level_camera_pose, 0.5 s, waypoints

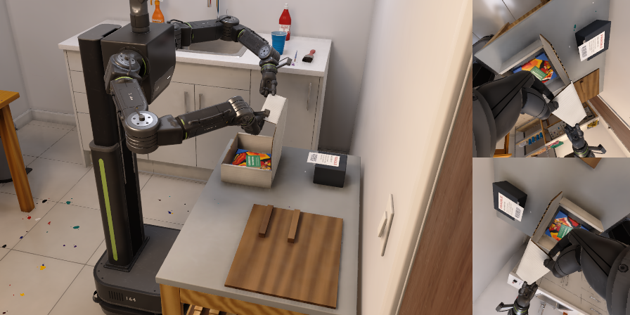R 105 679 1397, 45 0 89, -1 100 0, 0, tips 13 34 101, 14 43 102, 5 38 53, -9 35 47, -18 35 43. L 153 678 1594, -1 0 -100, 2 -100 0, 0, tips 13 -34 102, 14 -44 103, 5 -38 53, -9 -35 47, -18 -35 43. Base. Camera 1763, 1 51 86, 100 -2 0
R526670599545500589499600500000t500500500i500500500m500500500r500500500l500500500 L538670649499500400502400500000t500500500i500500500m500500500r500500500l500500500 B500500500

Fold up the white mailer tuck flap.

R528679599551500586545585473000t504530481i506475483m500499501r501499501 L539679648506500400448415497000t504471482i506526482m500501501r501501501
